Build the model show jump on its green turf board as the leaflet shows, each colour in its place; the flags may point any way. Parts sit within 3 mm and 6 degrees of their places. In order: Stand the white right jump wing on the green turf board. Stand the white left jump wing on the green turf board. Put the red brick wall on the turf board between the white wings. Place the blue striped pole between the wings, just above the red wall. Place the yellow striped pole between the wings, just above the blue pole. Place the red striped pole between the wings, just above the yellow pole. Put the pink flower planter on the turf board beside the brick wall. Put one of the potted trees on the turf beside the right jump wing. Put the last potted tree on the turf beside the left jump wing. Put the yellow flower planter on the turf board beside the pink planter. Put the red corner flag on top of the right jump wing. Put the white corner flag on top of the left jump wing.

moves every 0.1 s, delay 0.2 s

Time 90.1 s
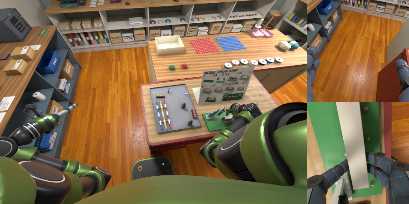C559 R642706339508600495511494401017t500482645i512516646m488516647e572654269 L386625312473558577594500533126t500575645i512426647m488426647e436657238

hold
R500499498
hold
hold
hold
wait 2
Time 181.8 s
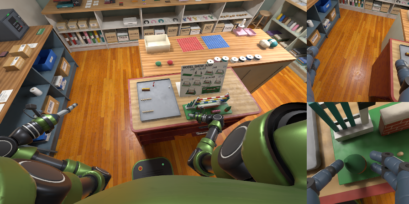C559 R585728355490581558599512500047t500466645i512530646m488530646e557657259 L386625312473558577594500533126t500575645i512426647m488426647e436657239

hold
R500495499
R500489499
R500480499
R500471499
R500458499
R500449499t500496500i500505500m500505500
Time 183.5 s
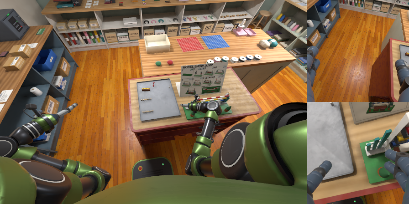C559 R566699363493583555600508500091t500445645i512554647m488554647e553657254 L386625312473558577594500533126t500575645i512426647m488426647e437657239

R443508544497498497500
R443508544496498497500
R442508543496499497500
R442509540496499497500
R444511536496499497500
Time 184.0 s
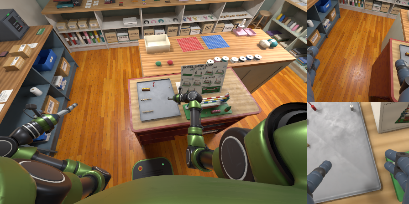C559 R540702381497586550600502502091t500445645i512554647m488554647e553656269 L386625312473558577594500533126t500575645i512426647m488426647e437657239

R448512532496499497500
R457512525497499498500
R467511519498499498500
R480508510
hold
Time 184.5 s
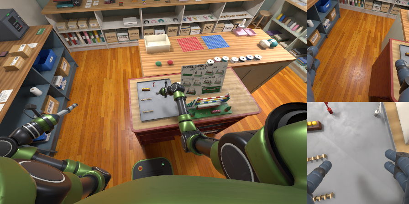C559 R520706394501589546600498503091t500445645i512554647m488554647e549652283 L386625311473558577594500533126t500575645i512426647m488426647e437657238

hold
R500499499
hold
hold
B503502500
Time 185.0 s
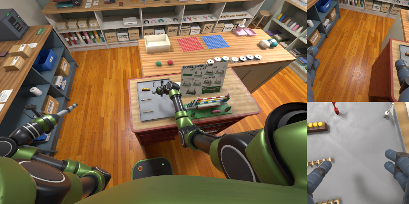C559 R515708397501589545600497504091t500445645i512554647m488554647e547650288 L386625311473558577594500533126t500575645i512426647m488426647e437657238

B510509500
R500500500499500500500 B522520500
B533530500
B541537501
B545540501
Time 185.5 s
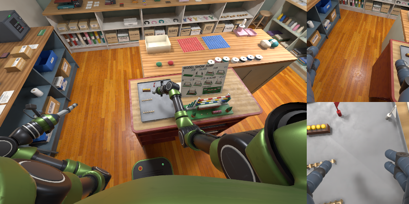C559 R514708398500589545600498504091t500445645i512554647m488554647e544650290 L385624312472557577594500533126t500575645i512426647m488426647e434657240

B546541501
B543538500
B536533500
R505497495 B527524500
B516514500
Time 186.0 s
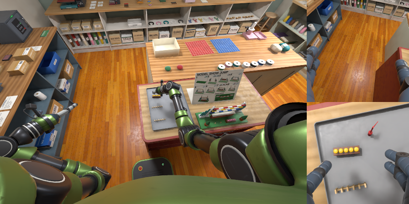C559 R516709396501590544600497504091t500445645i512554647m488554647e549650287 L387625311473558577594500533126t500575645i512426647m488426647e439657237

hold
hold
hold
hold
hold
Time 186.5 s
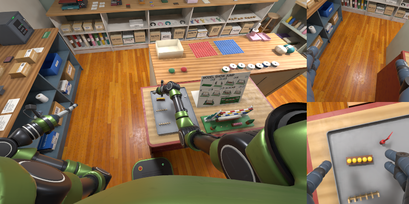C559 R516708396501590544600497504091t500445645i512554647m488554647e548650287 L387625311473558577594500533126t500575645i512426647m488426647e438657237

hold
hold
hold
hold
hold
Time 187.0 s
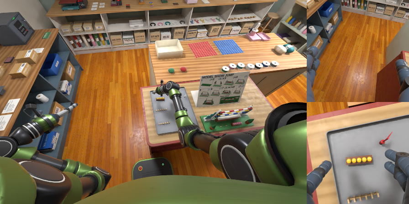C559 R515709397501590544600497504091t500445645i512554647m488554647e547650288 L386625312473558577594500533126t500575645i512426647m488426647e437657238

hold
hold
hold
R500504499
R501510499
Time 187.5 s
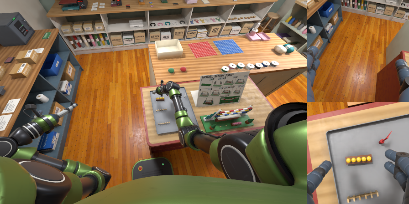C559 R515708397501590544600497504091t500445645i512554647m488554647e547650288 L386625311473558577594500533126t500575645i512426647m488426647e437657239

R502519500
R502525501
R502526501
R501523501
R501515500
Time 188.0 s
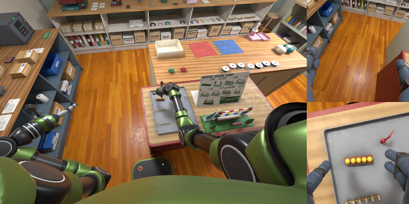C559 R515713397501590544600497504091t500445645i512554647m488554647e547650289 L386625311473558577594500533126t500575645i512426647m488426647e437657238

hold
hold
hold
hold
hold
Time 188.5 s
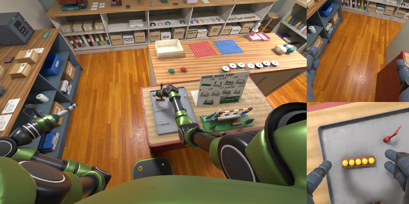C559 R516720397501590544600497504091t500445645i512554647m488554647e547649290 L386625311473558577594500533126t500575645i512426647m488426647e437657238

R500514500
R500527500
R501534499
R501529499
R501521499
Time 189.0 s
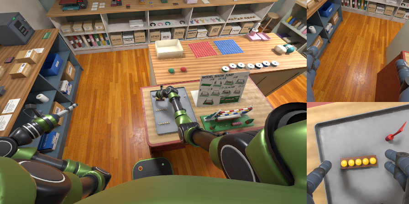C559 R515725398501590544600497504091t500445645i512554647m488554647e547648292 L386625311473558577594500533126t500575645i512426647m488426647e437657238

R501514499t500505500i500496500m500496500
R501508499i500495500m500495500
R501505498t500506500i500495500m500495500
Rt500506500i500495500m500495500
R500501499t500505500i500495500m500495500
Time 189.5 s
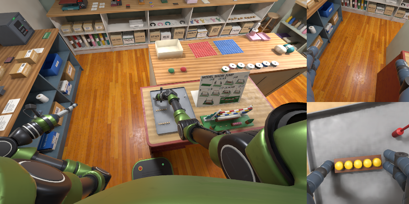C559 R516733398501590544600497504083t500450645i512550646m488550647e546646296 L386625311473558577594500533126t500575645i512426647m488426647e437657238

Rt500505500i500495500m500495500
Rt500501500i500499500m500495500
Rt500502500i500498500m500498500
Rt500506500i500495500m500496500
R500498499t500511500i500492500m500493500
R501495499t500512499i500491500m500492500
R501490499i500490500m500491500
R501485499m500490500
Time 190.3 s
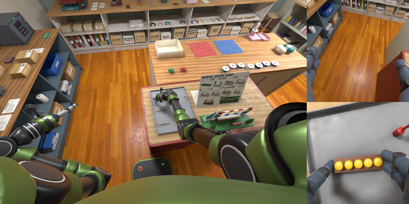C559 R515733398501590544600497504076t500454645i512547646m488547646e546646296 L386625311473558577594500533126t500575645i512426647m488426647e437657238

R501480499
R500477499
R500479499
R501486499
hold
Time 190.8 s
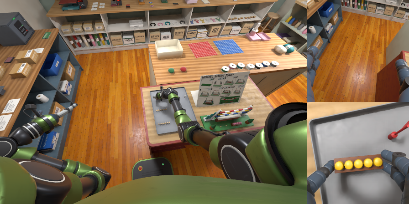C559 R516727398501590544600497504075t500454645i512547646m488547646e546648293 L386625311473558577594500533126t500575645i512426647m488426647e437657238

hold
hold
R505492496
R510485491
R522477483501500500500
R534473474502500501500
